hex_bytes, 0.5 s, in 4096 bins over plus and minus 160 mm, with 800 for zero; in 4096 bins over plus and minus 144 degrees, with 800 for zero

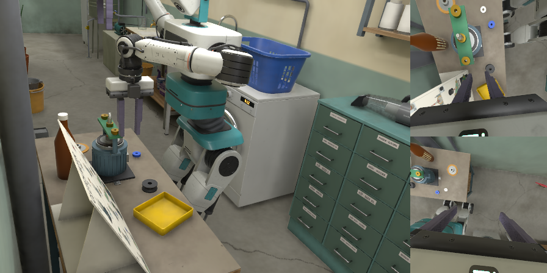R -389 226 1462, 0 100 0, -48 0 88, 128. L -183 459 954, 0 100 0, 87 0 49, 38. Base. Camera 1432, 5 43 90, 99 -11 0

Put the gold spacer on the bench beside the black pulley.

800800800800800800000C5D6BA5F3800800800B3F800800800
